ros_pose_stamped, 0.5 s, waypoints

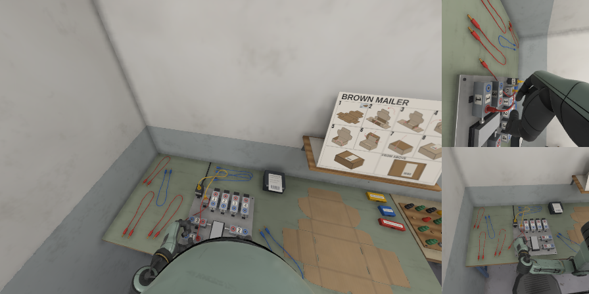R 300 160 136, 38 -62 -69, 86 50 3, 13, tips 22 34 128, 23 79 130, 8 52 89, -13 48 80. Base. Head 7 46. Camera 110 9 893, 69 8 -72, 11 -99 0
pose: {position: {x: 0.3001, y: 0.1597, z: 0.1360}, orientation: {x: 0.463, y: 0.793, z: -0.186, w: 0.348}}
gripper: {position: 0.0130}
thumb: {thumb_x: 0.0221, thumb_y: 0.0336, thumb_z: 0.1283}
index: {index_x: 0.0235, index_y: 0.0791, index_z: 0.1304}
middle: {middle_x: 0.0079, middle_y: 0.0521, middle_z: 0.0894}
ring: {ring_x: -0.0132, ring_y: 0.0482, ring_z: 0.0797}
base: {forward: 0.0000, left: 0.0000, turn_left: 0.000}
head: {pan: 0.115, tilt: 0.801}

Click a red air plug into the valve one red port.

pose: {position: {x: 0.3171, y: 0.2194, z: 0.1482}, orientation: {x: 0.519, y: 0.836, z: -0.084, w: 0.160}}
gripper: {position: 0.0132}
thumb: {thumb_x: 0.0226, thumb_y: 0.0330, thumb_z: 0.1285}
index: {index_x: 0.0236, index_y: 0.0795, index_z: 0.1303}
middle: {middle_x: 0.0079, middle_y: 0.0522, middle_z: 0.0891}
ring: {ring_x: -0.0131, ring_y: 0.0482, ring_z: 0.0798}
